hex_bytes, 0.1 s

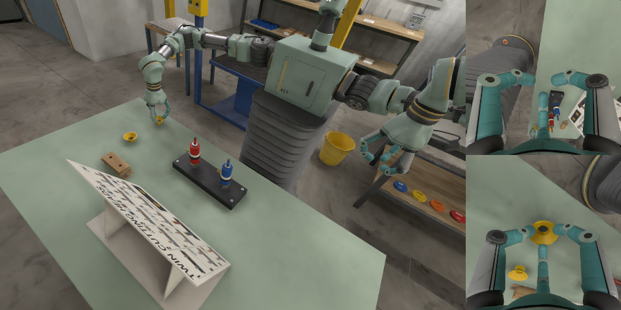R -268 646 845, 0 100 0, 81 0 -59, 35, tips 0 -23 145, 23 13 146, -24 12 145. L 435 370 386, 0 100 1, 5 1 -100, 29, tips 0 22 133, 19 -11 132, -20 -11 132. Base. Camera 685, 10 71 70, 99 -13 0

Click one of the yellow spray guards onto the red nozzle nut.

801805788800800800DBD80080D7FF7F37F380080D800800800800800800800800CC3800800800800800800800800800800800800
